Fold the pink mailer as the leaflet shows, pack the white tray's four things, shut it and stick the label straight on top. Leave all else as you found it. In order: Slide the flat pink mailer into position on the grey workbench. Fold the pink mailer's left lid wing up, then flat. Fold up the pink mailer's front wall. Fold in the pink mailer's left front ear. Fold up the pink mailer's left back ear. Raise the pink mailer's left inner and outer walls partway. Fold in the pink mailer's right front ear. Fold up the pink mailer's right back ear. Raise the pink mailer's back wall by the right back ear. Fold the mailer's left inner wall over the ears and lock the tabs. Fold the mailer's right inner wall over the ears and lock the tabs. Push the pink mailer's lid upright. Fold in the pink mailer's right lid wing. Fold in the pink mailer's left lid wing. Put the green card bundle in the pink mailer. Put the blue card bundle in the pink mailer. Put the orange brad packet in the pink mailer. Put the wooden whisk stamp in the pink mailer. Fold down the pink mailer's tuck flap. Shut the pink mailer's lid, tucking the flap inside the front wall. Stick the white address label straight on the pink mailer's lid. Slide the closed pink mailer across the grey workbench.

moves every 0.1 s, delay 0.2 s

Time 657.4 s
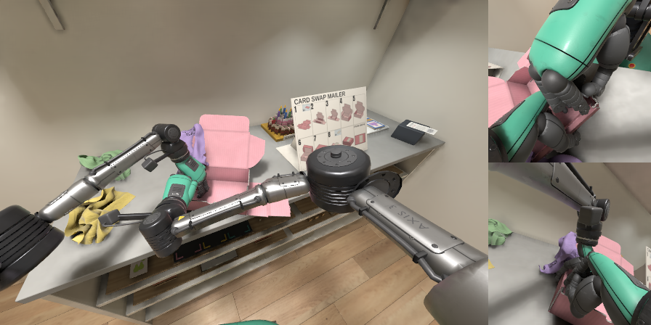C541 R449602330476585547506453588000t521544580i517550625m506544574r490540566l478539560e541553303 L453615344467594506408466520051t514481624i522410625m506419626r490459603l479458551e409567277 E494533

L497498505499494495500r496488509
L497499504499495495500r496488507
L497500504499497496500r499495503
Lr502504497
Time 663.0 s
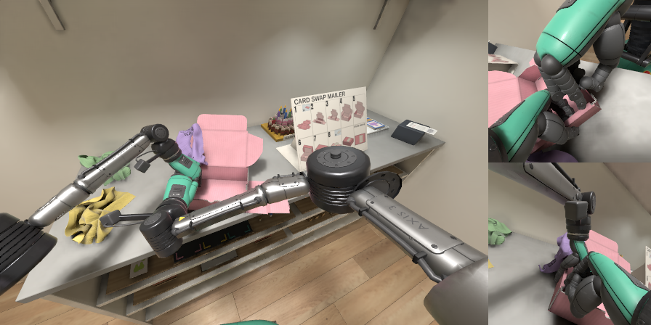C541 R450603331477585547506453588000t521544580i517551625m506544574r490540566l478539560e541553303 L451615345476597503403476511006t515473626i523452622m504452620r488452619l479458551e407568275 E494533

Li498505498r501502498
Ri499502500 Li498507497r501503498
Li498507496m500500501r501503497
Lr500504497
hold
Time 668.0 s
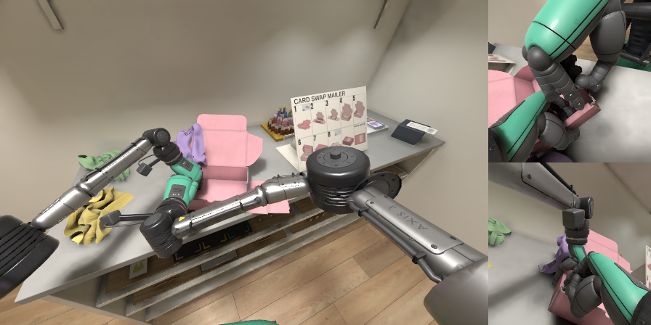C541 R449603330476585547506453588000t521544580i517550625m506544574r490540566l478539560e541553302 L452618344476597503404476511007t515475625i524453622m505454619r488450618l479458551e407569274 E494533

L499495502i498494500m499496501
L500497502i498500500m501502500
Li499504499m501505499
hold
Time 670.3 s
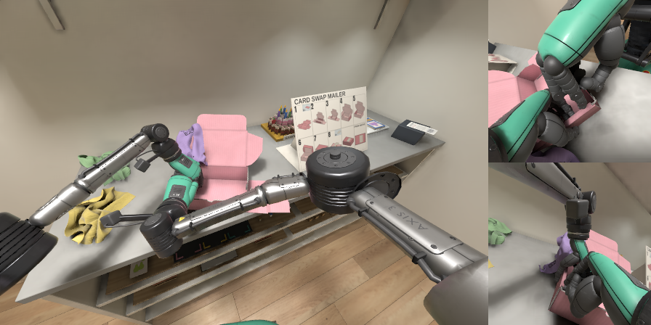C541 R450603331477585547506453588000t521544580i517551625m506544574r490540566l478539560e541553302 L451615345476597503404476511016t516470625i520439626m504439625r488439622l479458551e407568275 E494533

R501517505 Lt499498498
R501513505 Lt498499499
R501508504 Lt498499500
R501503503i499501500 Lt497499501
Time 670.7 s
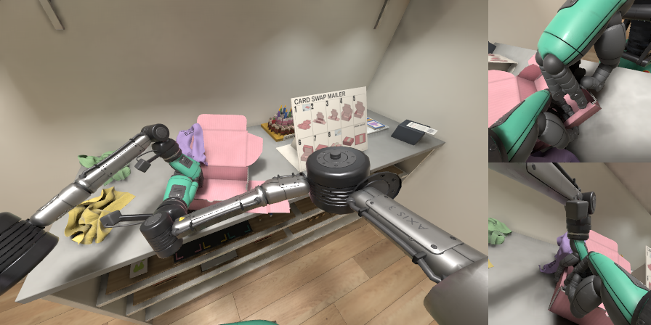C541 R450603331477585547506454588000t521544580i517551625m506544574r490540566l478539560e541553302 L451615345476597503404476511017t516471623i520439626m504439625r488439622l479458551e407568275 E494533

R502497502 Lt498498502
R504491499
R504487496e504491502
R503490496i500502501
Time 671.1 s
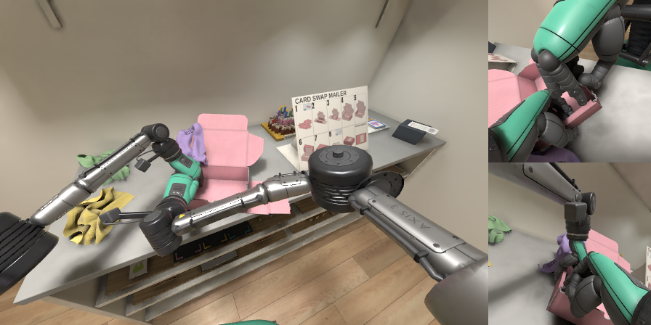C541 R451601330478587545506455589000t521544580i517548625m506544574r490540566l478539560e543552301 L452615344476597503404476511017t514471625i520439626m504439625r488439622l479458551e408568273 E494533

Ri500501500 Lt501500499
Ri500499500 Lt501501499
Ri500499500
Ri500499500 Lt501501500
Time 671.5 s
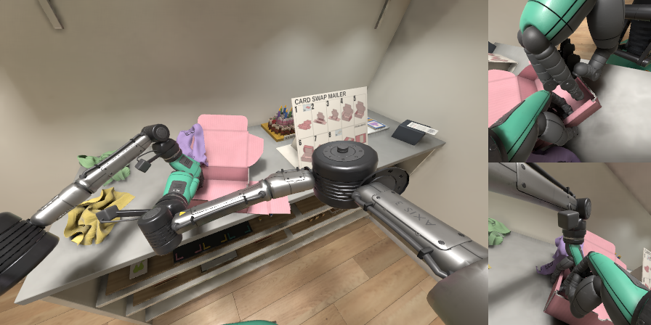C541 R452599329478587545506455589000t521544580i517549625m506544574r490540566l478539560e543551302 L451616345476597503404476511016t514470625i520439626m504439625r488439622l479458551e408568274 E494533

hold
R506497498
R517493495
R526489493
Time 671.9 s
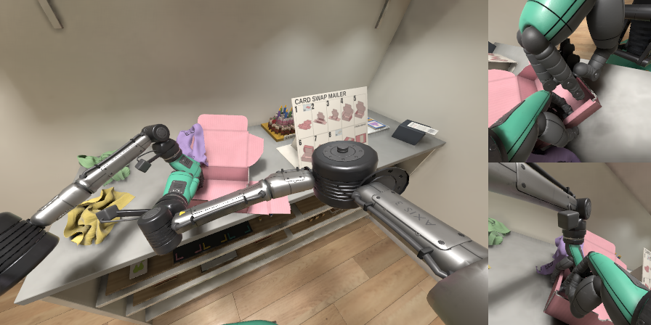C541 R452599329478587545506456589000t521544580i517548625m506544574r490540566l478539560e544551302 L451616345476597503404476511017t515471625i520439626m504439625r488439622l479458551e408568274 E494533

R530487492e527491504
R527490496500497500500e529489503
R519496504501490500500e534488501
R512501511502484499500e537489499
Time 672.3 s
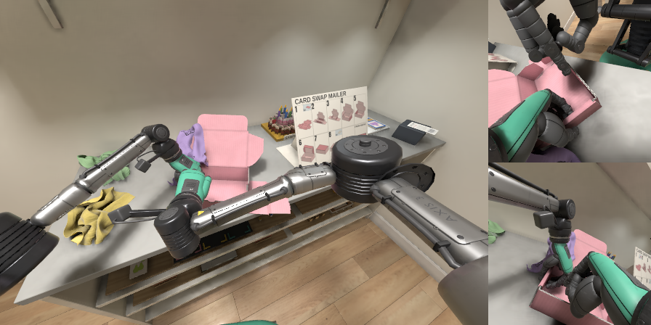C541 R463594326477587544505455589000t521544580i517548625m506544574r490540566l478539560e555547304 L451616345476597503404476511017t515471625i520439626m504439625r488439622l479458551e408568274 E494533

R511503513502481499500e539489497
R511503513502481500500e539489495
R511502513502481500500
R510502513502481500500
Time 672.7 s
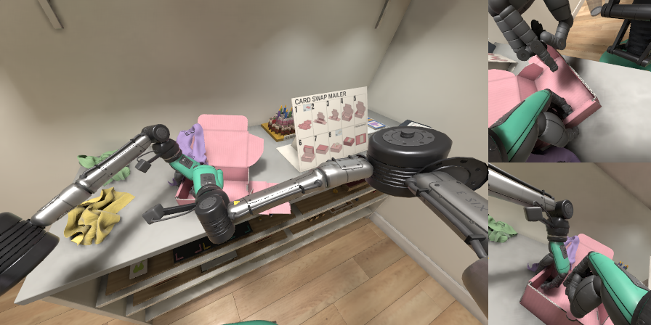C541 R468595331467586540483453586000t521544580i517548625m506544574r490540566l478539560e570543303 L451616345476597503404476511017t515471625i520439626m504439625r488439622l479458551e408568274 E494533

R510503514502481500500
R510503515502481500500
R510503514502480500500e525493490
R511502514502481501500e520492491
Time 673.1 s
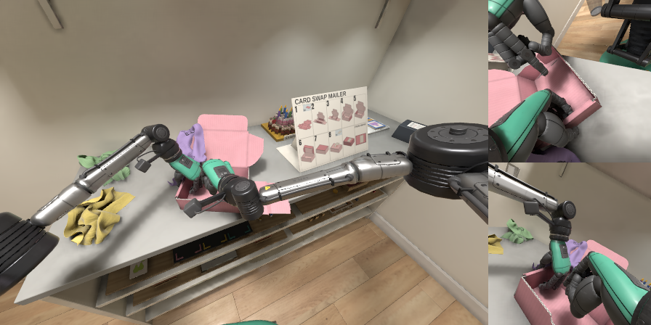C541 R471596337458585533460451577000t521544580i517548625m506544574r490540566l478539560e583540299 L451616345476597503404476511017t515471625i520439626m504439625r488439622l479458551e408568274 E494533

R511502514502481500500e518497491
R510502515502481500500e514502492
R510503515502481500500
R509502512501484500500
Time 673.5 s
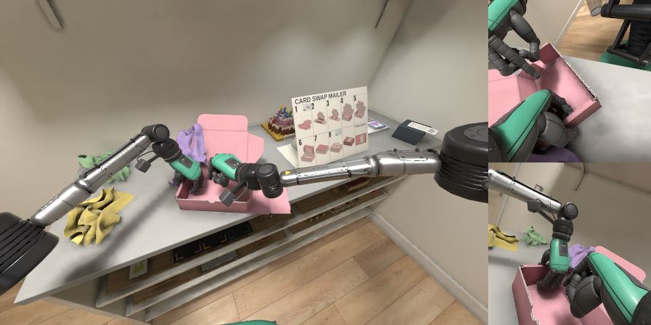C541 R475597342450584522441448562000t521544580i517548625m506544574r490540566l478539560e590538296 L451616345476597503404476511017t515471625i520439626m504439625r488439622l479458551e408568274 E494533

hold
R501500501
hold
hold
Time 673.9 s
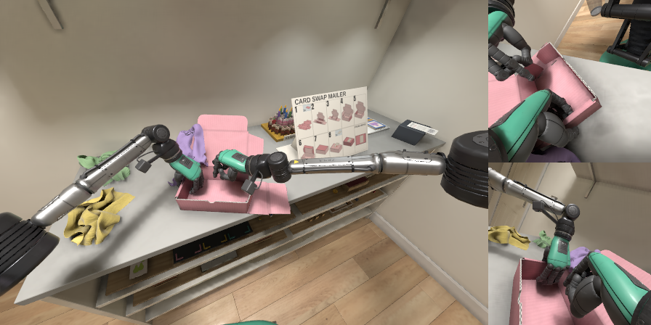C541 R477598345448584516433448552000t521544580i517548625m506544574r490540566l478539560e592540295 L451616345476597503404476511017t515471625i520439626m504439625r488439622l479458551e408568274 E494533

Lt501492500i500509499m500508499r500509498
hold
R500500500
Lt501491498i500507497m500504498
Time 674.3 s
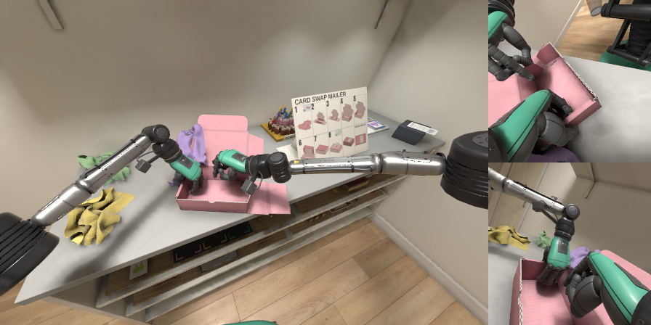C541 R477598345447584516433448553000t521544580i517548625m506544574r490540566l478539560e592540295 L451616345476597503404476511008t516467625i521444626m504445625r488446620l479458551e408568274 E494533

Lt501488497i500509496m500505497
Lt501485496i500510496m500507496
Lt501482494i499513494m500508495
Lt501480493i499515493m501509495
Lt501478491i498516492m501510494
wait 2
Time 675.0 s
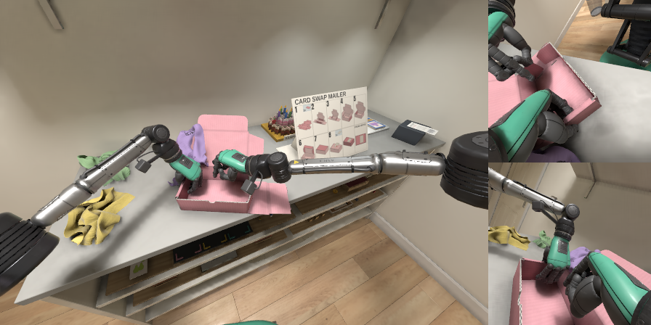C541 R477598345447584516433448553000t521544580i517548625m506544574r490540566l478539560e592540295 L451616345476597503404476511004t516466625i522447624m504447623r488448620l479458551e408568274 E494533

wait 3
L500498499
L501497498
hold
hold
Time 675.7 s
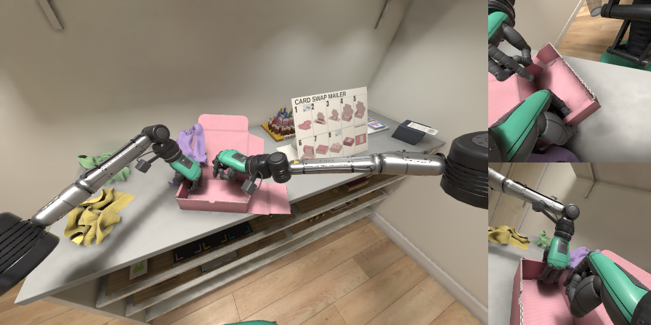C541 R477598345447584516433448553000t521544580i517548625m506544574r490540566l478539560e592540295 L451616345476597503404476511004t514467625i517447624m503448623r488448620l479458551e407568273 E494533

L500499499
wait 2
R507497498 L501500501500499500500
R517492496 L502500502500498500500
R524488494 L503499503500497500500
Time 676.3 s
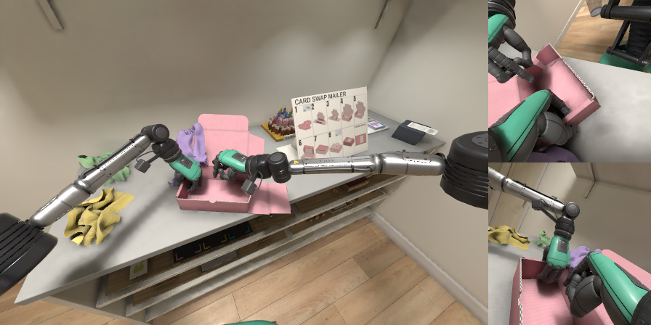C541 R478598345447584516433448553000t521544580i517548625m506544574r490540566l478539560e593540294 L452615344476597502404476511004t514467625i517447624m503448623r488448620l479458551e407568273 E494533

R526487493 L503499502500497500500
R526488493 L503499502501497500500
R526488494 L503500503501496500500
R526488494500499500500 L503499503500496500500
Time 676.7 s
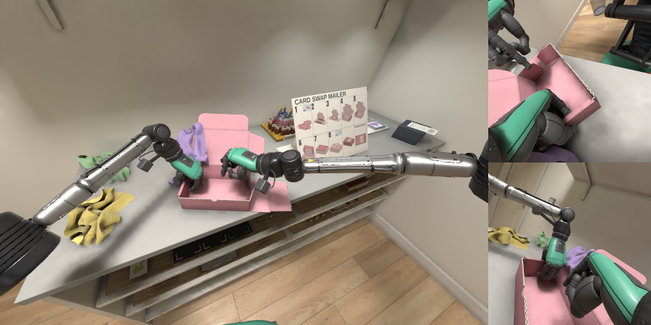C541 R487593343447583516433448553000t521544580i517548625m506544574r490540566l478539560e602536288 L453615345476597501403476508004t514467625i517447624m503448623r488448620l479458551e408568274 E494533

R526488494 L503499503500497500500
R526488493 L503499503500497501500
R526488493 L503500502501497501500
R519491495 L502500501501497500500
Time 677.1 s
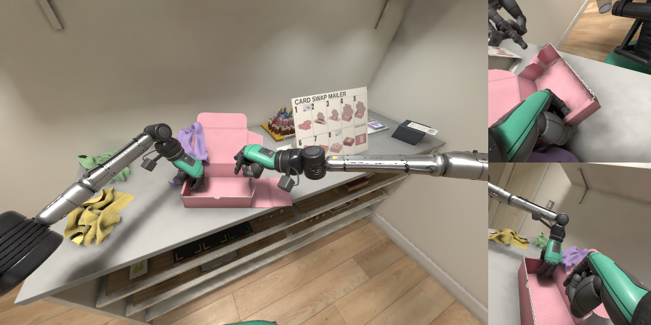C541 R498588340447583516433447552000t521544580i517548625m506544574r490540566l478539560e610532280 L454615346476597500403476503004t514467625i517447624m503448623r488448620l479458551e409568275 E494533

R509496498
L500499501500500500500
hold
hold
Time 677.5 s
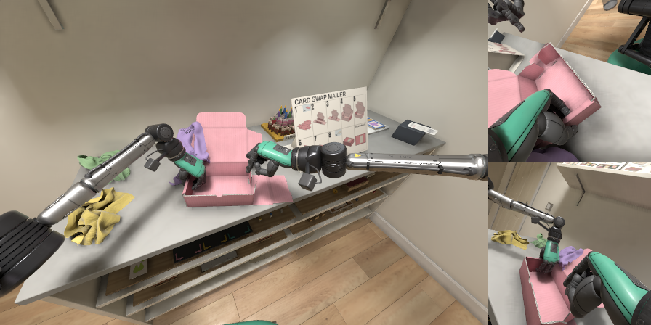C541 R505585339447583516433447552000t521544580i517548625m506544574r490540566l478539560e613530276 L454615347476597500403476500004t514467625i517447624m503448623r488448620l479458551e409568275 E494533

R500499499 L500500499
hold
Lt497513499i498492500m499490501r500488502
Lt497519498m500491499
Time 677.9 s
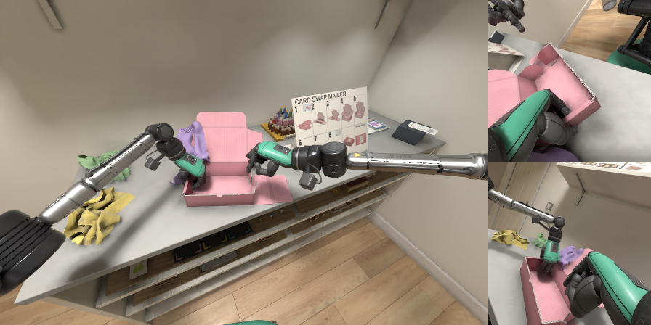C541 R505585339447583516433448552000t521544580i517548625m506544574r490540566l478539560e613529276 L455615347476597500403476500004t514467625i517447624m503448623r488448620l479458551e409568275 E494533

Lt497520498i499492500m500491499
Lt499509499i500491500m500492501
Lt500496501i503496501m500496503
Lt501491502i504498502m501499503
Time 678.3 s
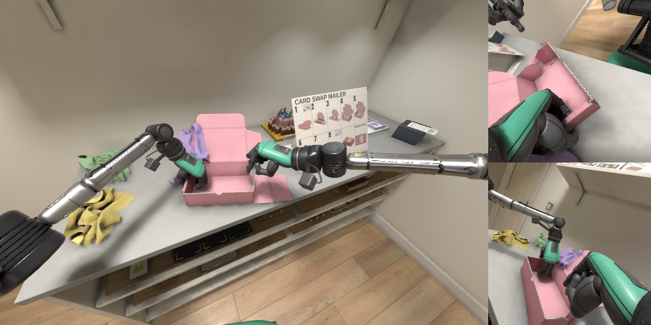C541 R505585339447583516433448552000t521544580i517548625m506544574r490540566l478539560e613529276 L455615347476597500403476500031t511485623i516439623m503438622r488436622l479458551e409568275 E494533

Lt501491501i504501501
hold
Li501501500
hold
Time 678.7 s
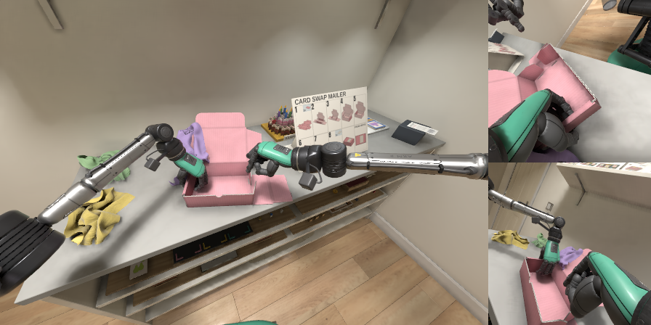C541 R505585339447583516433448552000t521544580i517548625m506544574r490540566l478539560e613529276 L455615347476597500403476500025t512476624i520436625m504436625r488436622l479458551e409568275 E494533

hold
R510506505500500497500 L500493500
R521514510499500493500 L499485500
R531520515499499490500 L499476500
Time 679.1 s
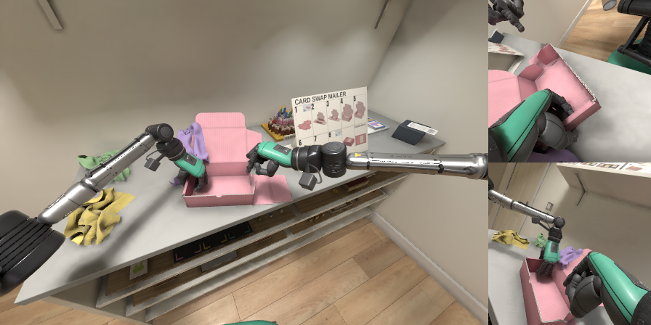C541 R505585339447584516433448552000t521544580i517548625m506544574r490540566l478539560e613529276 L455615347476597500403476500024t512475624i521437625m504436625r488436622l479458551e409568275 E494533

R536524517499499488500 L500471500
R540526519499499487500 L502468500
R541527520498499487500 L504468500e498486507
R540527520498499487500e495496506 L506470500
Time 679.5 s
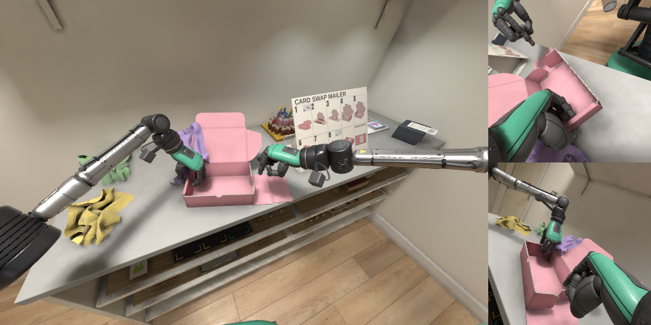C541 R519594345460591514425459552000t521544580i517548625m506544574r490540566l478539560e612524276 L454605347476597500403476500024t512475624i521437625m504436625r488436622l479458551e408564276 E494533

R538526518499499487500e497502506 L507475500
R532521515499499489500e498505504 L506484500e503496504
R524515511499500491500e498505504 Le503497501
R513508506e498502503
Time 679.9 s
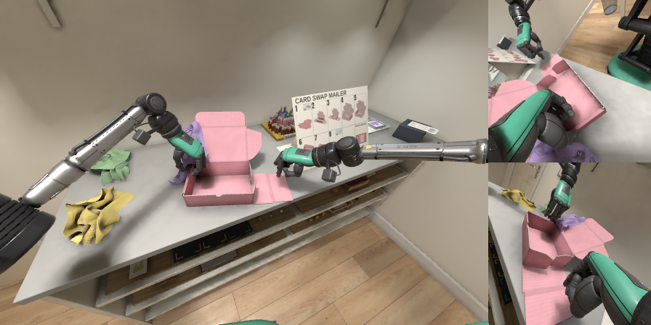C541 R536605353476596512418474551000t521544580i517548625m506544574r490540566l478539560e611524278 L457593347476597500403476500024t512475624i521437625m504436625r488436622l479458551e409559278 E494533

R504502502
hold
hold
hold
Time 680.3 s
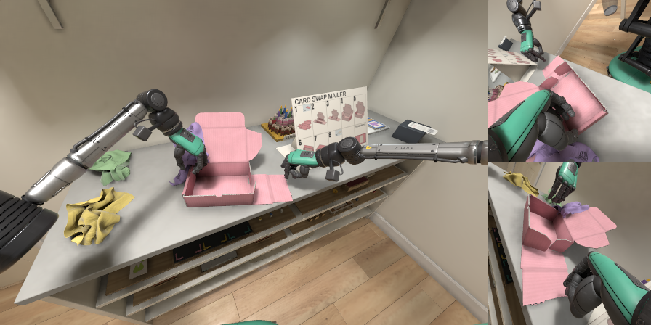C541 R541609355482598511417479551000t521544580i517548625m506544574r490540566l478539560e610525279 L457593347476597500403476500024t512475624i521437625m504436625r488436622l479458551e409560279 E494533

hold
Lt501500500i501498500m501498500r502523477l500502504
Lt502500500i502497500m502497500r502527460l500503505
Lt502506500i502492500m502492500r502518458l500502506
Lt502511500i501487500m501488500r500501475l500500505
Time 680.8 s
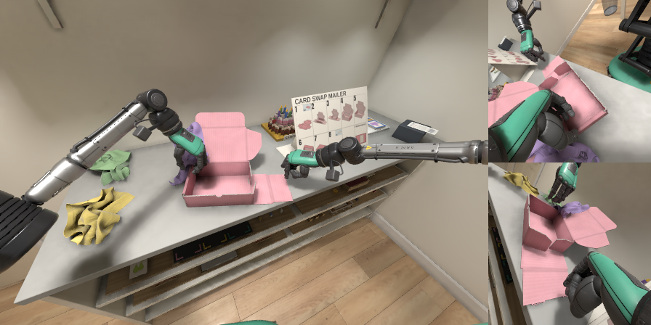C541 R540609355482598511417479552000t521544580i517548625m506544574r490540566l478539560e610525279 L457593347476597500403476500024t513475624i522436625m504435625r488453608l479460553e409560279 E494533

Lt501516500i501485500m501487500r500498486
Lt501517500i501483500m500486500l500500502
Lt501515500i500484500m500484500r500500498
Lt500514501i500482500m500481500r500500498
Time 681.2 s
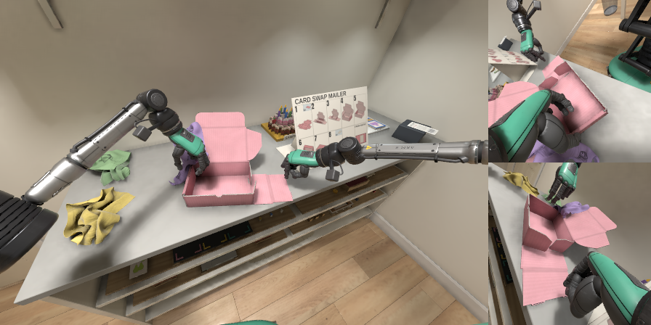C541 R540609355482598511417479552000t521544580i517548625m506544574r490540566l478539560e610525279 L457593347476597500403476500052t515488624i523420625m506421625r490460571l479461559e409560279 E494533

Lt500515499i500487500m500481499r500500498
Rt500500502i500502501 Lt500511498i500492500m500487500
Rt499499516i498515504 Lm500493500r500500498
Rt497484537i497536504 Lt500503499i500496499
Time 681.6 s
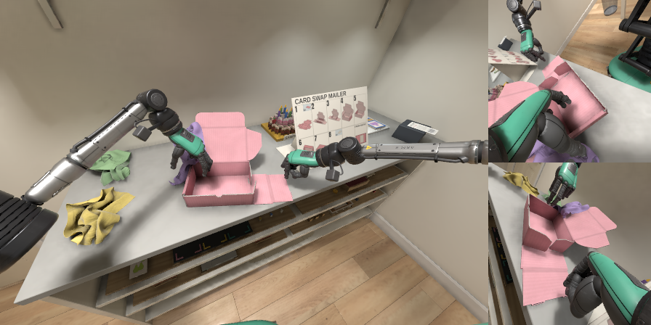C541 R540609355482598511417479552000t521544580i517548625m506544574r490540566l478539560e610525279 L457593347476597500403476500094t515508624i524399625m506398625r490460568l478461559e409560279 E494533

Rt495456540i498548500
Rt496450525i500541496l501500500
Rt497461505
hold
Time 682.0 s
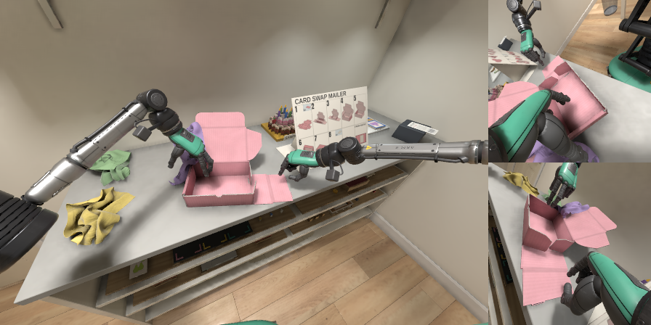C541 R540609355482598511417479552036t517516624i515590628m506544574r490540566l478539560e610525279 L457593347476597500403476500096t515512623i524395624m506394625r490460567l478461559e409560279 E494533

Rt499493498
hold
Rt500508501i500490502 L503501500500500499500t500491502i500503501m500504500
Rt500514501i500485501 L513505500500499497500t500485502i500509501m500509500
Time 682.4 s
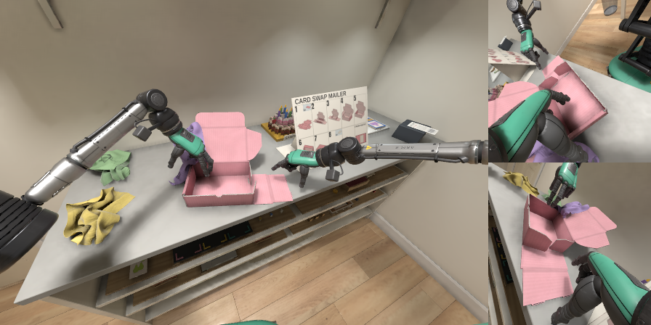C541 R540609355482598511417479552071t515489623i515605624m506544574r490540566l478539560e610525279 L457593347476597500403476500096t515512623i524394624m506394625r490460567l478461559e409560279 E494533

Rt500514499i500484496 L525511501500497494500t500486501i500513501m500512500
Rt500512493i500488490 L534518501500496491500t500496500i500511500m500512500
Rt501512485i501488483 L534525503501495488500t500497500i500503500m500505500
Rt501510485i500496492 L521533505501495487500t500499500m501500500
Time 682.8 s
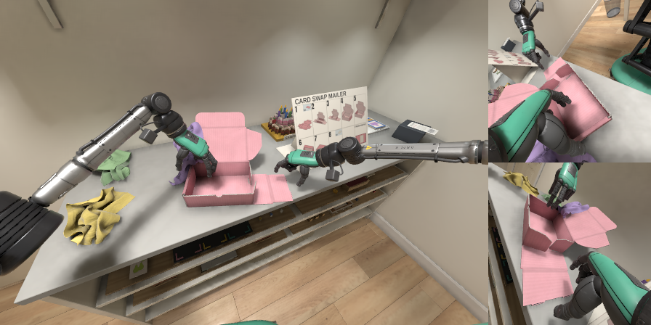C541 R540609355482598511417479552047t515503623i515587622m506544574r490540566l478539560e610525279 L464596347481598499402481497077t515497625i524406626m506405625r490460567l478461559e412563279 E494533

R500503500t500504491i500497493 L507537507501495489500t500488500i500504500m500503500r500500498l501500499
R499512501500499499500t499503498i499498500 L497533506501497493500t500499500i500502500m500503500r500500499l501500500
R499520501t499500500i500500499e499517504 L494526504501499496500t500491500i500504500m500506500r500500499
R499522501500499500500t500504499i500497499 L495519502t500505500i500500499m500501500r500500501l500500501
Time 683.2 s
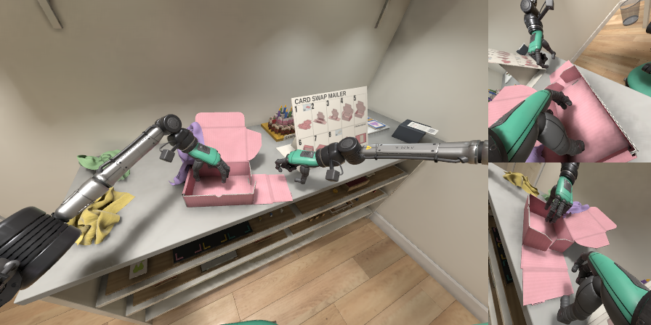C541 R541610355482598511417479551032t516515608i516579609m506544574r490540566l478539560e610526279 L472610350497600499400497490067t515492625i524410626m506409625r490460566l479461559e415571276 E494533

R500519500t501510498i501491497m500500497r500500497l501501498 L498516500m500499500
R499515500t500499499i500501499m500499500r501500500l501500499 L500515500i500499500
R499514500t500497500i499503500r500500501l500500501 L500515499
R499513500t500495500i499505500l500500501 L499517499500499500500
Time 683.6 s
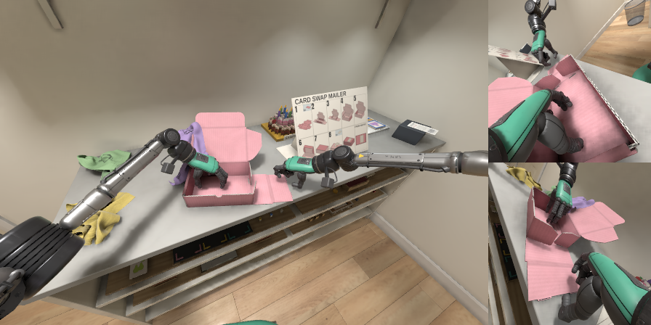C541 R540618356482598511416479550022t516521607i517573607m506544573r490540564l479539559e609533281 L471618350499600500400499490069t515495625i524411625m506411625r490460567l479461560e415574275 E494533

R499513501 L498521499
R499508502 L498522500
Lt501498500i500498500m500497501
Lm500496501
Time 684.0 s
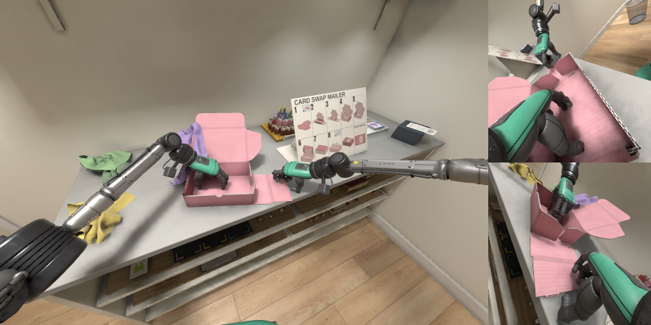C541 R539623357482598511416479550029t516516607i516578608m506543574r490540566l479539560e608536283 L471619352501600502401501490070t514497624i524412625m506413625r490460567l479461560e416574276 E494533

hold
R500503503 L500503504499500500500t501496500m499496501
hold
Lt501496500m499496501
